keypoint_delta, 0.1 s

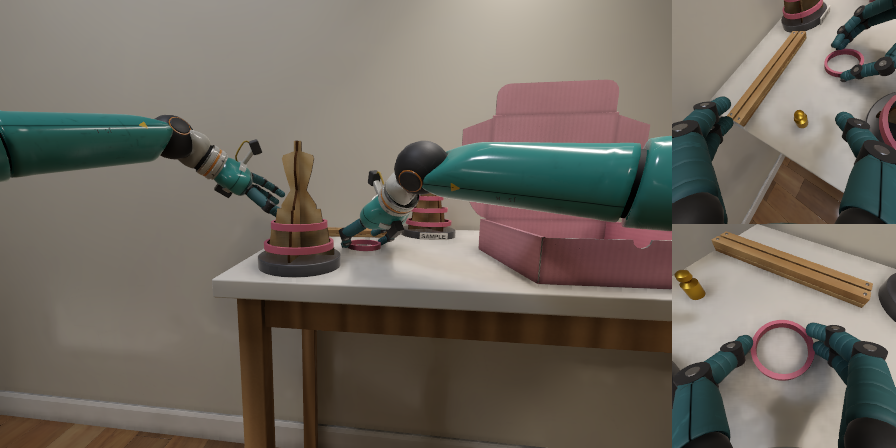R 60 111 568, -24 57 78, 92 -11 37, 60, tips 0 -42 145, 12 31 146, -12 39 147. L -117 47 599, 69 54 49, 37 32 -87, 112, tips 0 65 146, 12 -63 147, -12 -64 147. Base. Head 8 8. Camera 131, 0 14 99, 100 0 0

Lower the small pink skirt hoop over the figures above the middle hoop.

R498469493510497504480500496t500506500i500499500m500491499 L500500500t500500500i500500500m500499500 B500500500 E500500
